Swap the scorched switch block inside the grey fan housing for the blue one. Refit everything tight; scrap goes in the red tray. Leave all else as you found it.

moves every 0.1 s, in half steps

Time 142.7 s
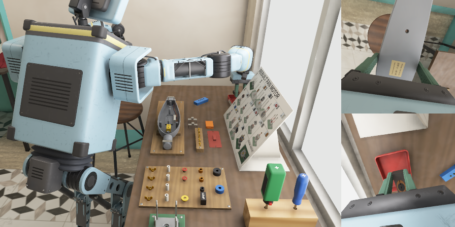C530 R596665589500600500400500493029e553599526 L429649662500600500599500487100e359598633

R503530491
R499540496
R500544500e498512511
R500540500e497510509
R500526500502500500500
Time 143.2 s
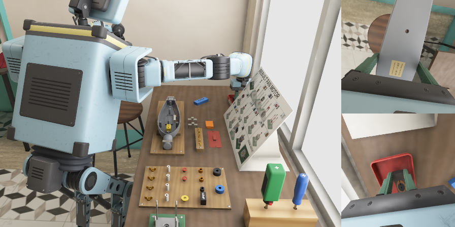C530 R596675588500600500400500494029e552602527 L430649662500600500599500487100e359598633

R500514500
hold
R500508498
hold
hold
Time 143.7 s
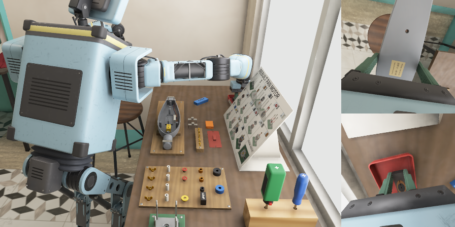C530 R596676588500600502400500494029e552603526 L429649662500600500599500487100e359598633

R500502498496500501515
R500500498
hold
hold
hold
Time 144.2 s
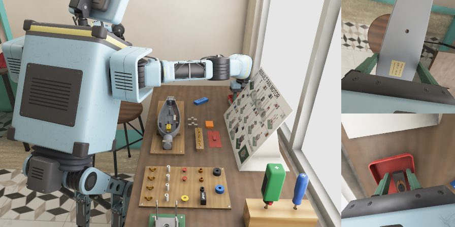C530 R596676588500600500400500494044e552603527 L429649662500600500599500487100e359598633

hold
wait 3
R500490498
R500480498
R500468500
R496460503500502500500
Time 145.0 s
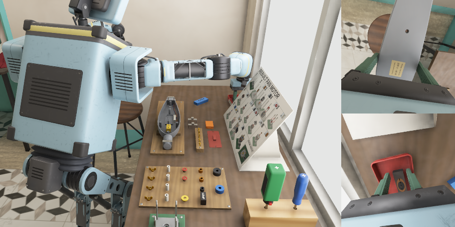C530 R596672588500600500400500494044e552601526 L430649662500600500599500487100e359598633

R478460514500508500500
R456462528500514500500
R432472544500516500500
R419482552500518500500
R414490555500516500500
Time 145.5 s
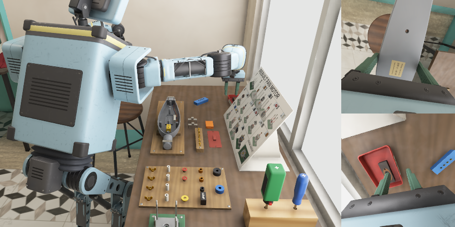C530 R583664596500600500400500506044e553597526 L429649662500600500599500487100e359598633

R414492555500514500500e492486528
R412496555500514500500
R412498555500514500500
R412500555500514500500
R414500555500512500500
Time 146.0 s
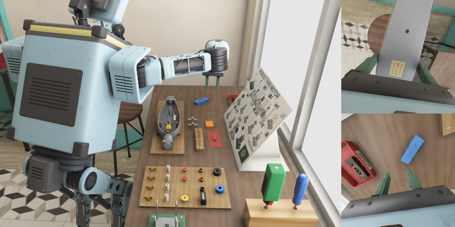C530 R559662611500600500402500519044e550595535 L429649662500600500599500487100e359598633

R413502553500512500500
R413502553500512500500e475492557
R412502555500512500500
R412502557500512500500
R412504555500512500500
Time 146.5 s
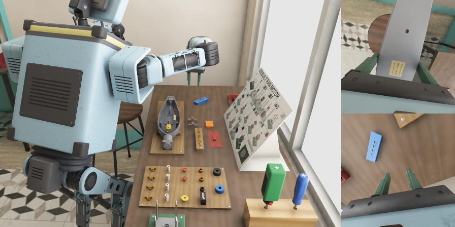C530 R535663626500600500405500530044e542594550 L429649662500600500599500487100e359598633

R414506555500512500500
R414506555500514500500
R414506555500514500500
R414506555500512500500
R417506552502512500500
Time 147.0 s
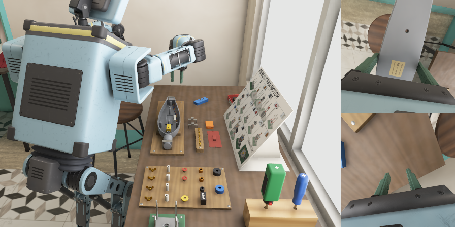C530 R512664640500600500409500541044e529596567 L429649662500600500599500487100e359598633

R428508544502510500500
R443506536500508500500
R460504525500506500500
R474502516502504500500
R489500508e489494508
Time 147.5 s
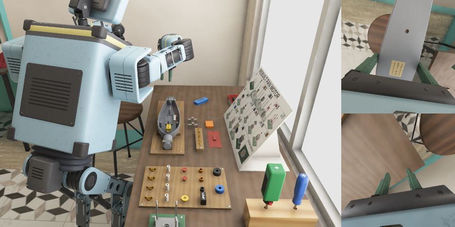C530 R497666649500600500412500548044e518598575 L429649662500600500599500487100e359598633

R496500503
hold
hold
B500500499
B499500491
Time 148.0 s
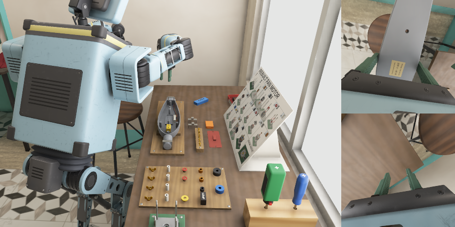C530 R497666649500600500412500548044e517597576 L430649662500600500599500487100e359598633

B497501477
B495501461
B494501447
B494502437
B493502431
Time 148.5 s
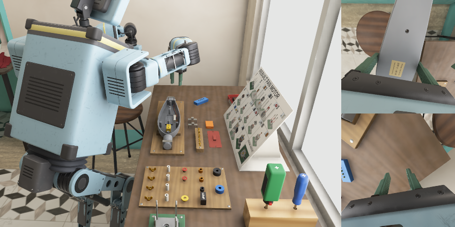C530 R516666631500600500421500561044e524597556 L451649655500600500596500472100e377598637

B493502430
B493502433
B493502440
B494501452
B496501466
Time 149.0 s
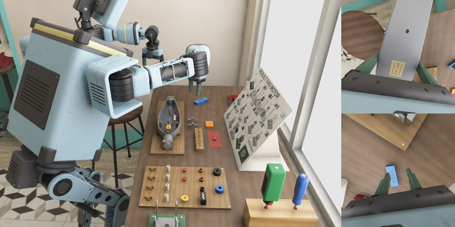C530 R538666600500600501437500578044e529597524 L481649637499600500587501451100e404598638

B499501482
hold
hold
hold
hold
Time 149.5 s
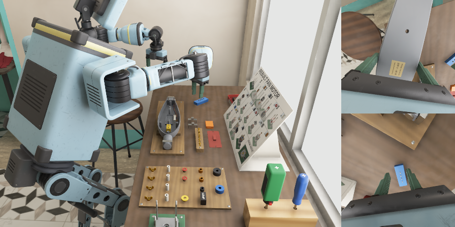C530 R541666596500600500439500579044e529597520 L484649635500600500585500448100e408598638

hold
hold
R500502500
R498512502
R496522503
R494526503
